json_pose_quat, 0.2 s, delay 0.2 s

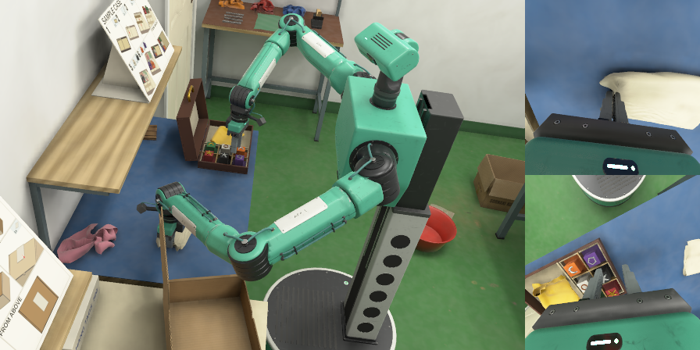R 483 -234 912, 0 5 -100, 25 97 5, 37. L 642 191 793, 0 -3 -100, -15 -99 3, 3. Base. Camera 417 1350 2007, -3 -79 -61, -99 -6 13
{"right": {"position": [0.483, -0.234, 0.912], "rotation": [0.003, -0.127, -0.992, -0.027], "gripper": 0.037}, "left": {"position": [0.642, 0.191, 0.793], "rotation": [0.017, 0.997, -0.077, 0.003], "gripper": 0.003}, "base": [0.000, 0.000, 0.000]}

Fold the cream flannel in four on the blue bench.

{"left": {"position": [0.639, 0.180, 0.802], "rotation": [0.004, 0.996, -0.084, 0.004], "gripper": 0.004}}
